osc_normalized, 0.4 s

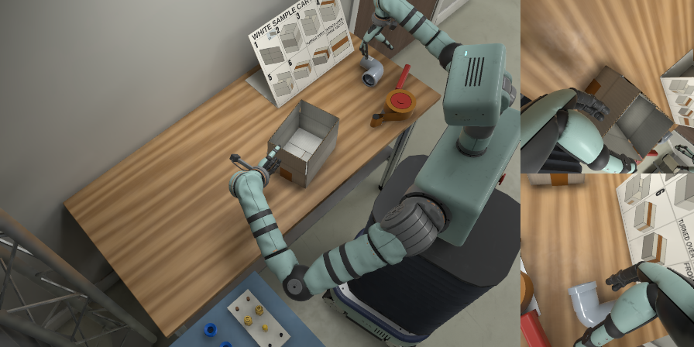R 460 -450 148, -51 -13 -85, 74 45 -50, 80, tips 13 -7 104, 18 85 105, 3 85 105. L 487 155 222, 1 -100 1, -9 1 100, 66, tips 13 0 104, 18 -79 105, 3 -78 106. Base. Camera 59 761 1419, 31 -38 -87, -81 -58 -4

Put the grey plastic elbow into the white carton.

[-0.013, -0.190, -0.034, -0.084, -0.212, 0.315, -0.99, 0.000, 0.000, 0.000, 0.000, 0.000, 0.000, 0.000, 0.000, 0.000, -0.001, -0.002, 0.001, 0.000, 0.000, 0.000, -0.64, 0.000, 0.000, 0.000, 0.000, 0.000, 0.000, 0.000, 0.000, 0.000, 0.000, 0.000, 0.000]
